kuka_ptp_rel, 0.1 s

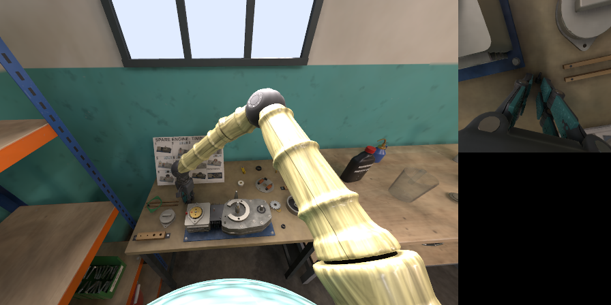R joints 108 -5 43 90 -64 -45 107, 678 185 838, 0 0 -100, 50 87 0, 18. Torso joints 715. Camera 136 -7 1576, 79 -6 -61, -7 -100 0

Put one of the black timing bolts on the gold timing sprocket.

PTP_REL {A1 0.14, A2 -0.03, A3 -0.12, A4 0.24, A5 -0.28, A6 0.49, A7 0.35}
